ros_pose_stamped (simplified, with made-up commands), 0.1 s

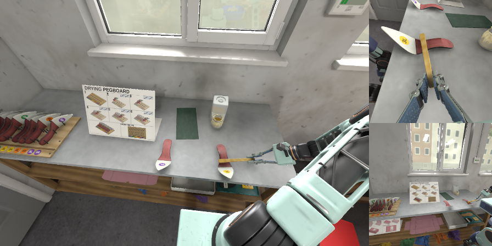R 411 -171 37, 12 71 -69, 94 14 31, 13. Base. Head 6 49. Camera -2 143 761, 66 7 -75, 10 -99 0
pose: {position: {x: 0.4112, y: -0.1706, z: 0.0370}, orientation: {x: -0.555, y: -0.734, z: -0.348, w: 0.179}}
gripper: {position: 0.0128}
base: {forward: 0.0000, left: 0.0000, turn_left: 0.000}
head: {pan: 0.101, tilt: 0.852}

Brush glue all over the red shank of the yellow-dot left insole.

pose: {position: {x: 0.4103, y: -0.1616, z: 0.0350}, orientation: {x: -0.555, y: -0.734, z: -0.348, w: 0.179}}
gripper: {position: 0.0091}
head: {pan: 0.098, tilt: 0.850}
